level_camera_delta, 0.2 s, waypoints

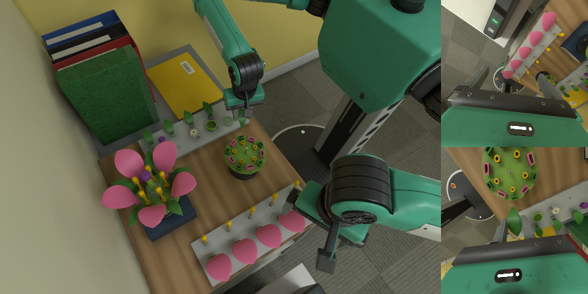R 61 733 533, 0 100 3, -98 1 -22, 30. L 179 558 138, 0 100 1, -82 0 58, 110. Base. Camera 1716, -1 87 50, 100 1 0

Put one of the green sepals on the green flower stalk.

R504512486500500500490 L500500500 B500500500
